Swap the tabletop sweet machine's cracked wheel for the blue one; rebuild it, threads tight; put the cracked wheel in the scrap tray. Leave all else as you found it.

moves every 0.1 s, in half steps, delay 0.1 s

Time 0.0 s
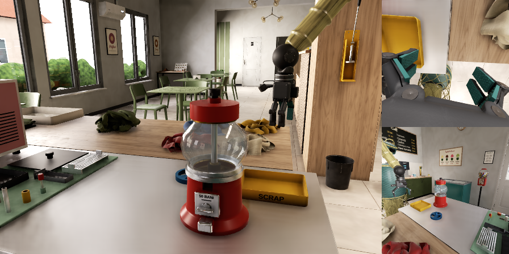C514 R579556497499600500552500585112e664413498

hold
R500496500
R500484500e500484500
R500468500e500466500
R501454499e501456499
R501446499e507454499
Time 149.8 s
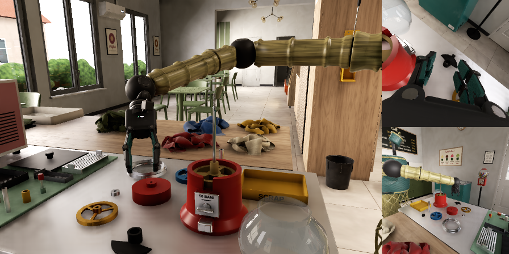C514 R469560416509571430401499486052e551495536

R592476548
R593476549
R596482549e563494578
R592484548
R582488541
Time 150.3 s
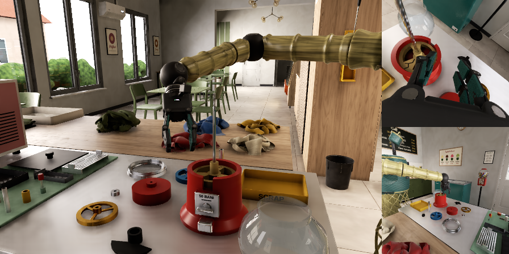C514 R493552429509571430401499486052e567489558

R573492530
R553498516
R532504502
R513508493
R505508490
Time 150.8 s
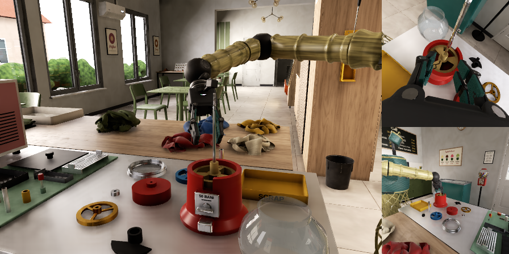C514 R510551436509571430401499486052e577488569

R502504493
hold
hold
R502504490500500500496e492492494
R501510480
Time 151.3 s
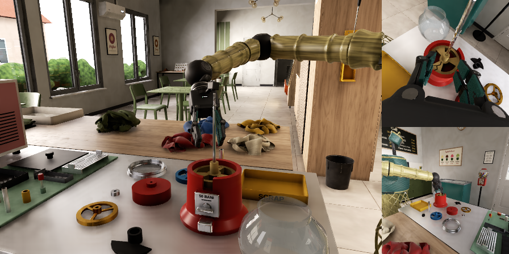C514 R510552435510571430401500486052e577488569

R504522466
R507536455
R507534452
R508532456
R508526465
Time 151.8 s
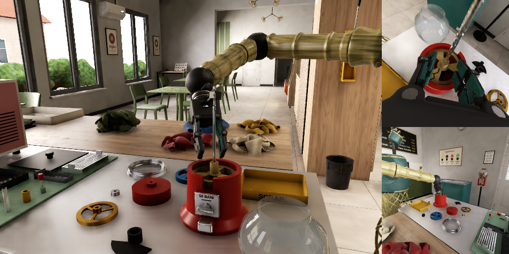C514 R511558426510571430401500485048e571488563

R505516476
R503510486
R500506492
hold
hold
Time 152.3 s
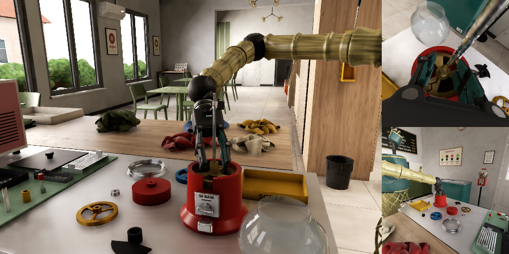C514 R512563420510571430401500486048e567488558

hold
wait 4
R501498499500500500462
hold
hold
hold
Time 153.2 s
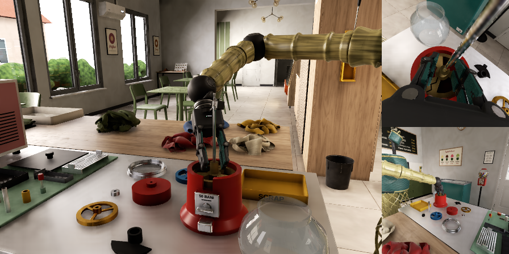C514 R512563420510571430401500486029e567488558

hold
hold
R500494500
R500482500
R501458499e507490507
R501434499
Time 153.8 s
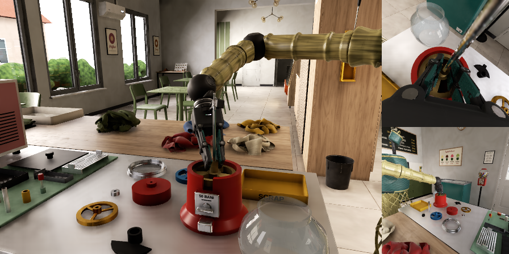C514 R512561420510571430401500486019e567488559

R501420499
R500414497
R500414497
R501412499e510472505
R501412499e510474505
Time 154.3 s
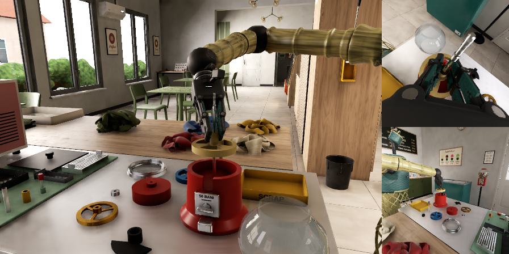C514 R512541420510571430401499486019e570479560

R501412499e508474503
R500412497
R500414497
R501412499
R501412499
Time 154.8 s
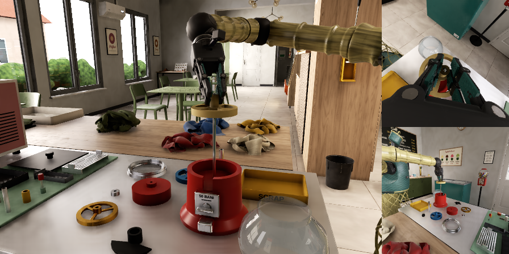C514 R512517420510571430401500486019e572472561

R507422502e507480502
R520440509
R537464525
R560490540
R576514552
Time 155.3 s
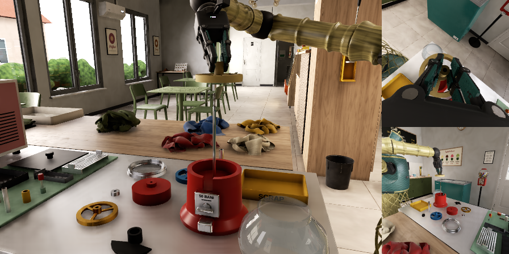C514 R517499422510571430401500486019e576466564

R583532556
R580544556
R578554553e566544556
R575564550e566550553
R569570547e567548547
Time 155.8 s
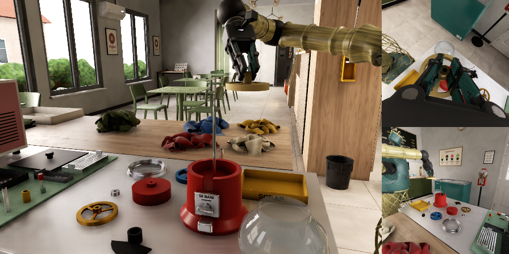C514 R537508437509571430401499486019e594474580

R562576543e561544539
R557584537e557546534
R550592533
R542596527
R533598524
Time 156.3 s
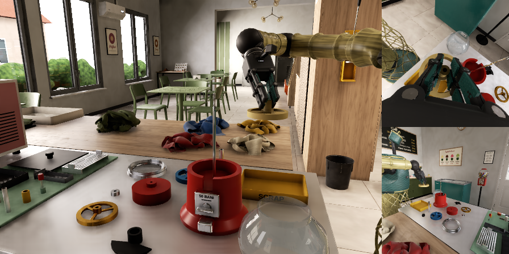C514 R553530448510571430401499486019e611487591

R526600519
R522604515
R518606510
R511600509
R505594506
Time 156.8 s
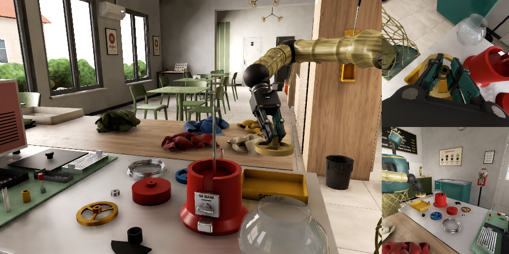C514 R561558453510571430401500485019e616493594

R504576502
R503554500
R500532500
R500518500
R501508499
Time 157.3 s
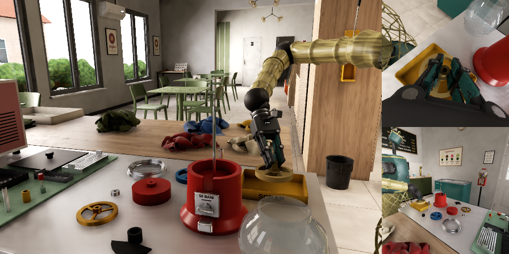C514 R561577454510571430401500485019e612495592

R501502499
hold
hold
hold
R500510500
R500522500e497508497
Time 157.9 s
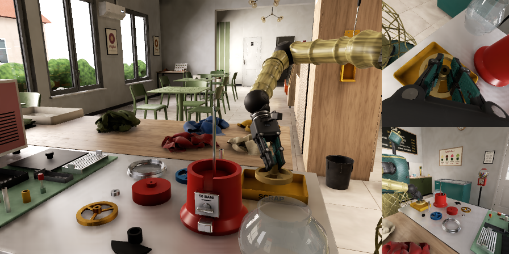C514 R561578454510571430401500486019e612496592

R501534499e492514494
R501544499
R499540499
R500530500
R500516500
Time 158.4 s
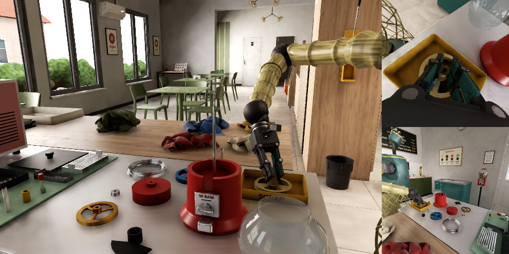C514 R561588454510571430401500485019e609498591

R500508500
R500506500
hold
hold
R501502499
R501500499
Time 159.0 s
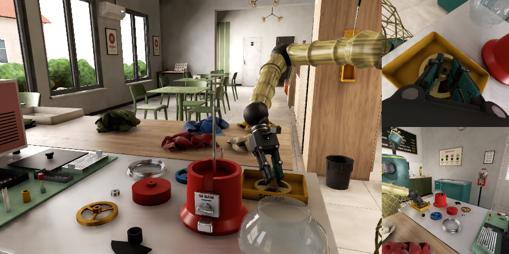C514 R561589454510571430401500486019e608498590

hold
hold
R501500499500500500528
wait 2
R500498500
R498492507
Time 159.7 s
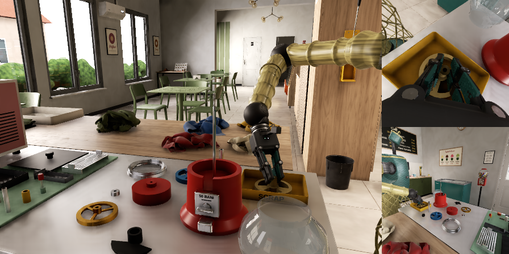C514 R562589454510571430401500486020e608498590

R497484520
R495468541
R493456556
R493452559
R493454551
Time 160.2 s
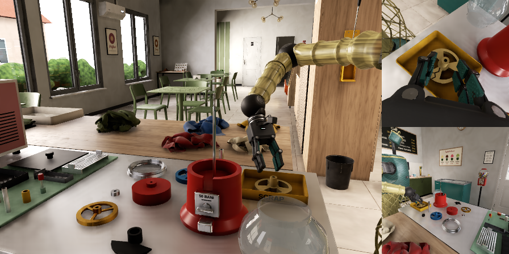C514 R560582464510571430401500486048e618498595

R495450532500500500500
R495442518
R491442511
R481450509
R454462518
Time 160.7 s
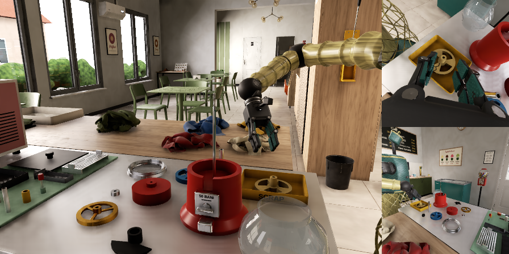C514 R558568472509571430401499486048e630498599

R430472531
R414480537
R407486541
R404492541
R407496541
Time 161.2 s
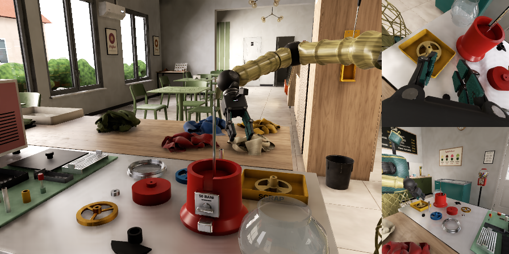C514 R537561481510571430401500486048e623496597

R407500541
R407502541
R407504541e445496477
R407506541
R408514540
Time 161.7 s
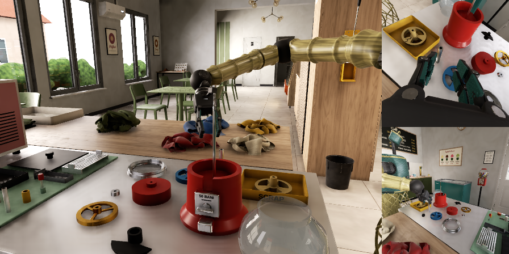C514 R512561493510570430401500485048e609492591

R414520537
R434530529
R456538517
R480550505
R496556496
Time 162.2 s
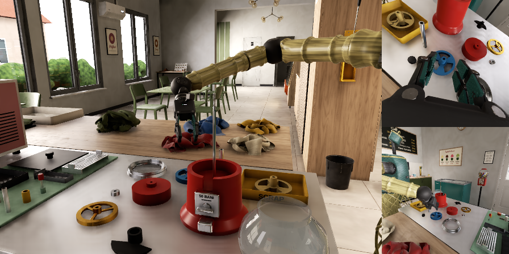C514 R494569501510570430401500485048e596492583

R503546489
R506530483
R503516483
R503508489
hold
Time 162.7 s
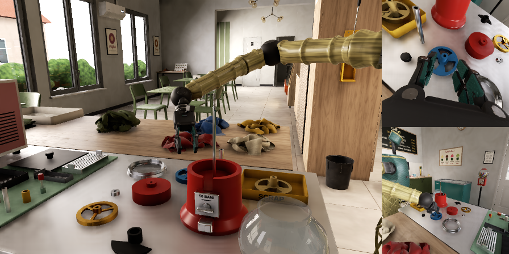C514 R494578497510571430401500486048e592494581

R501500499
hold
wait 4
R503498497
hold
hold
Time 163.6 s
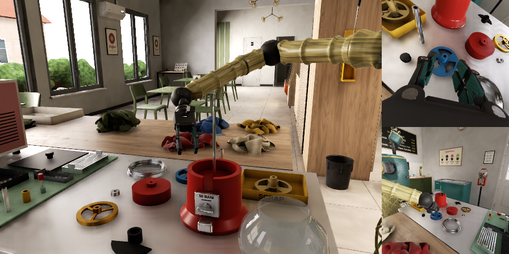C514 R494579497510571430401500486048e592494581

hold
R503506494
R506514486
R508524471
R508532456
R507536452e482514487
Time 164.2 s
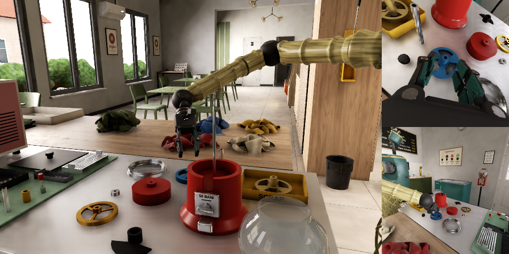C514 R495582494510571430401500486048e591495580

R508532456
R507522466
R503514477
R502510484
R502504490
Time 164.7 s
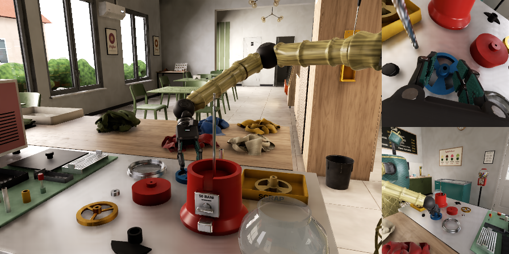C514 R497589484510571430401500486048e587497577

hold
hold
hold
R500500497500500500462
hold
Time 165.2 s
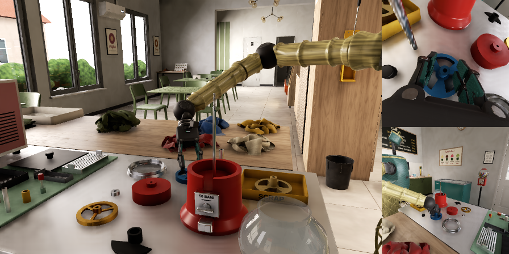C514 R497590483510571430401500486048e586498577

hold
hold
hold
hold
R500492500
R500478500
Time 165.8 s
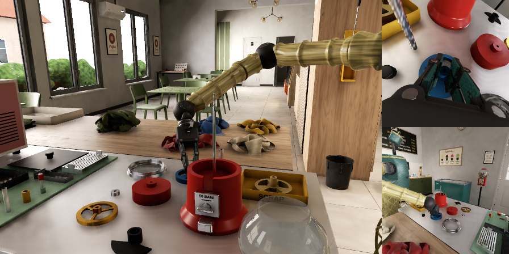C514 R497590483510571430401500486020e586498577

R501454499
R503426497
R503404494
R503394492e524476516
R505390487
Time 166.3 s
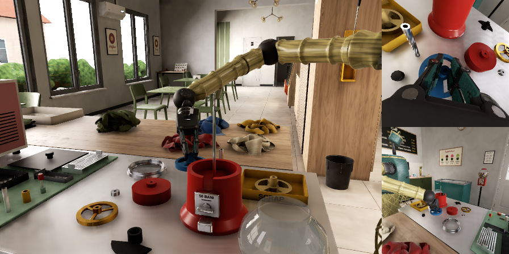C514 R497576483509571430401499486019e589493579

R505392485
R506392478
R508392471
R510394463
R510396458
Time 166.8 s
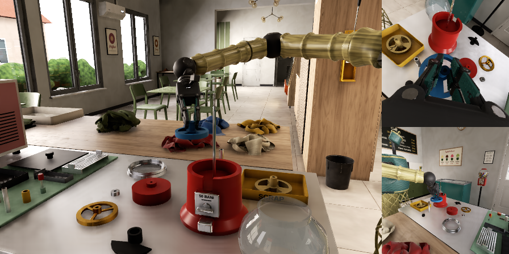C514 R499546478509571430401500486019e593485581

R511400451e493478493
R516406444
R516412435
R518416428
R519424421
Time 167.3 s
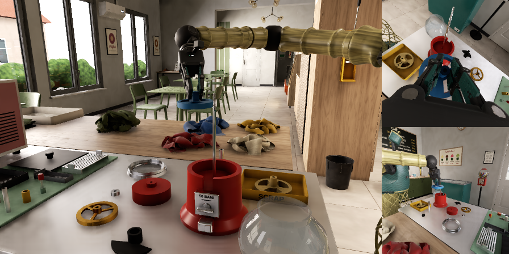C514 R502520464510571430401500486019e591477579

R521430414
R522438410
R524446406e464468462
R524454400e462472459
R526464399500500500500
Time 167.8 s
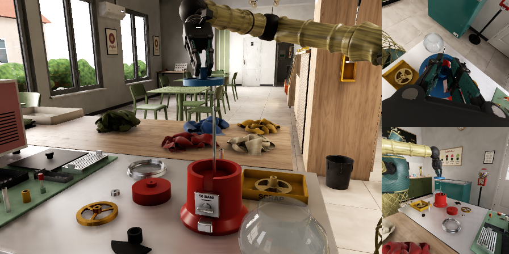C514 R508502441510571430401500486019e583467570

R522482410
R518508431
R511526456
R505534482
R500530497
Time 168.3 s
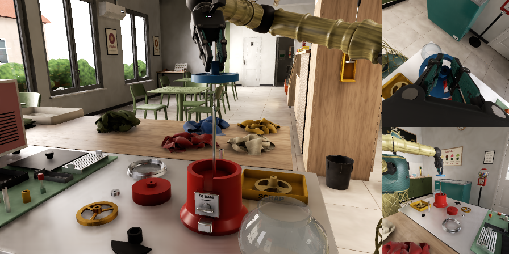C514 R513500420510571431401500486019e574461560

R500520500
R501510499
hold
hold
hold
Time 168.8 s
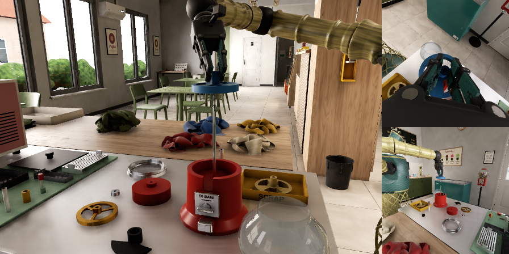C514 R513505420510571430401500486019e574462560

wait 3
R499502499
R499506499
R500508500
R501510499
R501510499
R501510499
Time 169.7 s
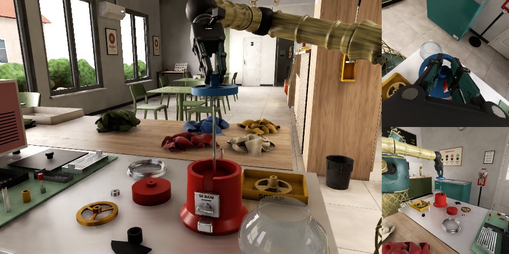C514 R512507420510571430401500486019e574463560

R500508500
R500510500
R501510499e499508501
R501510499e497510500
R500510500e499508501
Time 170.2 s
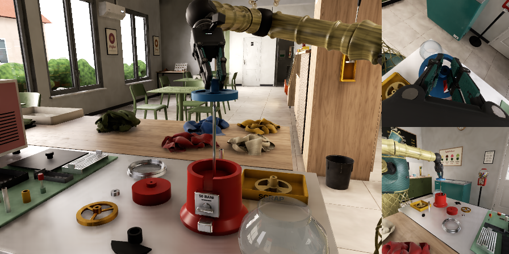C514 R512510420510571430401500486019e573464560

R500510500
R501510499
R501510499
R501510499
R500508500
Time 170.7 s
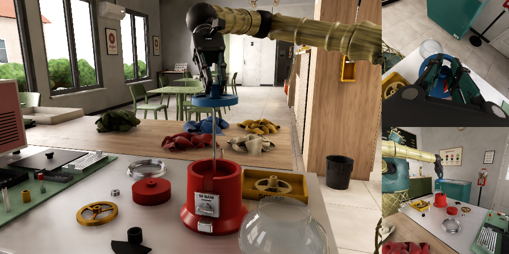C514 R512513420510571430401500486019e573465560

R500510500
R501512499
R501510499
R501510499
R500510500
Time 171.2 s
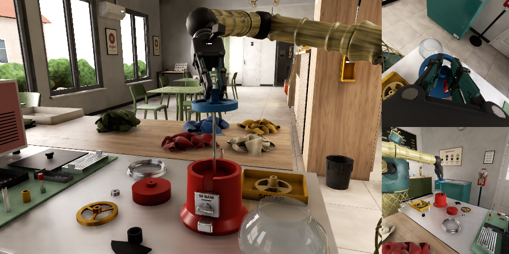C514 R512516420510571430401500486019e573466560

R500510500
R501500499
hold
hold
R500500500
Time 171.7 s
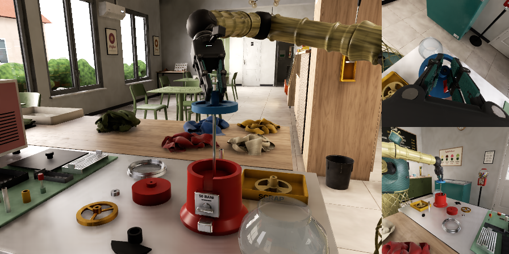C514 R512517420510571430401500486019e573467560

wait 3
R500498500
R501496501
R501498501
R501498499
R500498500
hold
hold
